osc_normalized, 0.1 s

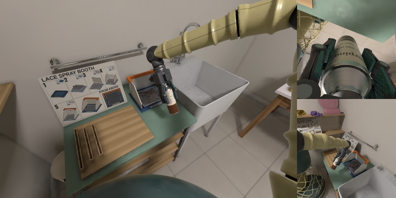R 593 -72 186, -46 -38 -80, 64 -77 -1, 50. Base. Camera 133 6 599, 73 5 -68, 7 -100 0

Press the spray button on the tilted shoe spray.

[0.035, -0.030, -0.010, 0.028, -0.043, -0.046, 0.27, 0.000, 0.000, 0.000]
